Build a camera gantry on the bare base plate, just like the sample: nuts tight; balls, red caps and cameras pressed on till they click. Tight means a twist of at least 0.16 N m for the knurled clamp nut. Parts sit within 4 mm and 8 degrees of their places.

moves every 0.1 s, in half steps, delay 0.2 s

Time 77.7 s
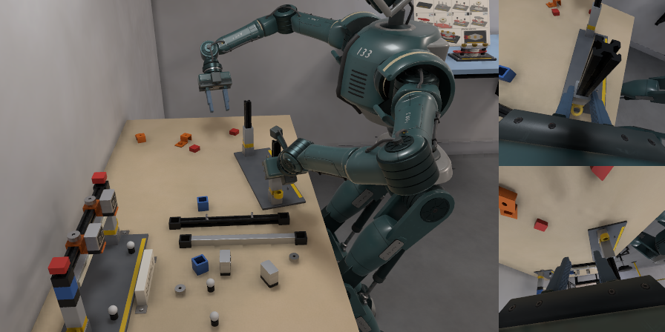C530 R472651599518575437596500527044e530587656 L515660509481568571596499526028e564595411

hold
hold
hold
L502496494
L505490486
L503478470496500499500
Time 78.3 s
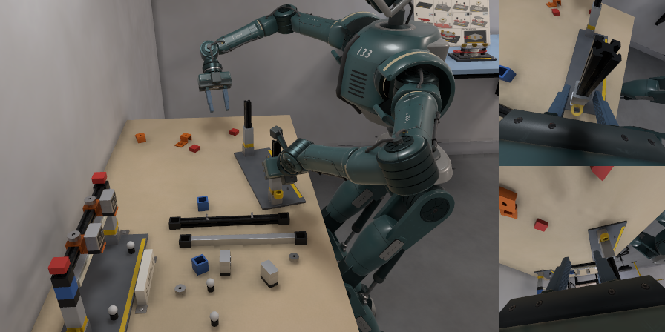C530 R472651599518575437596500527044e530587656 L515660509481568571596499526043e564595411

L496468452494500498500
L481464431488498496500
L465466412479498495493
L452472397472498491500
L440480389466496489500
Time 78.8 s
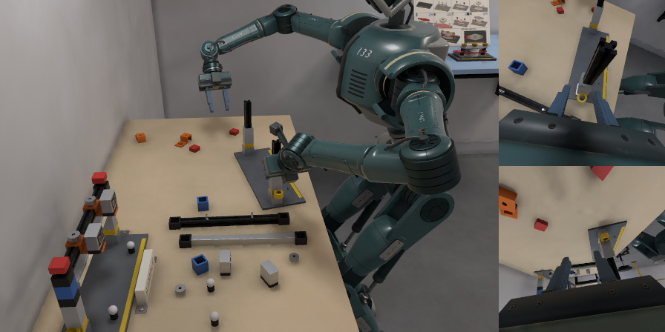C530 R472651599518575436596500527044e530587656 L513653496482573566596499527043e575592408

L434488384464496488500
L431494382464496488500e459478512
L432504380463496490500
L432510380461494489500
L435524382462494487500
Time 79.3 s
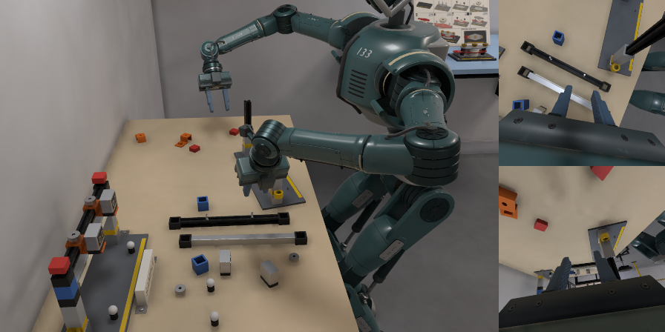C530 R472651599518575437596500527044e530587656 L497649466488591540595499530036e568588410

L436538385464496488500
L441552394467496491500e437500528
L447560406470496490500e439504532
L459560427476498492500e445510531
L472556450482500497500
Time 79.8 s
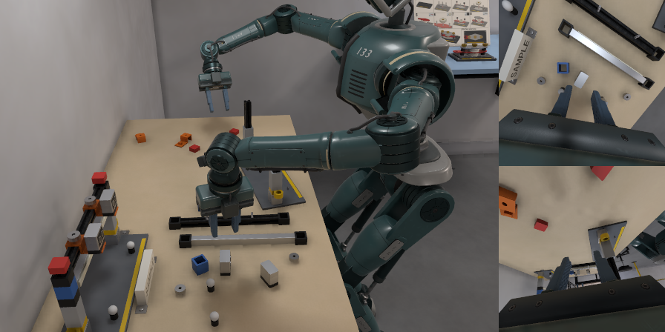C530 R472651599518575437596500527044e530586656 L481658436498599510594499534036e552587417

L486542472488500499500
R500500500 L493528490
L496514499
L500506500
hold
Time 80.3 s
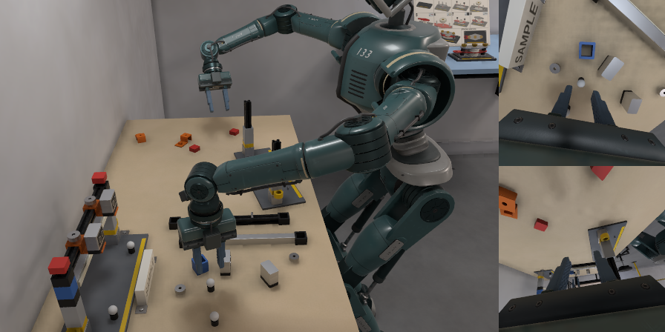C530 R472651599518575437596500527044e530587656 L476669426501600500594499535036e546590421

hold
hold
L500508500
L500520500
L498534499502498501500
